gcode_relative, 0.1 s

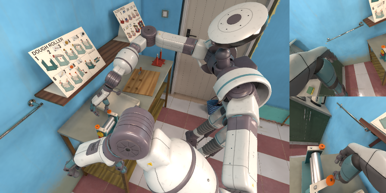R 815 40 987, 0 0 -100, 90 44 0, 30, tips 23 36 152, 34 86 155, 9 86 155. L 656 565 1294, 0 0 -100, -100 0 0, 119, tips 21 14 152, 30 -130 154, 6 -130 154. Base. Camera 516 785 1796, 1 -75 -67, -100 -1 0

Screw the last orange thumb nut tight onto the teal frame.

T1 G91 G1 X-7.2 Y-2.6 Z-0.1 A0.1 B0.0 C4.4 S34.0
T1 M100 (thumb) -0.6 -2.0 0.4
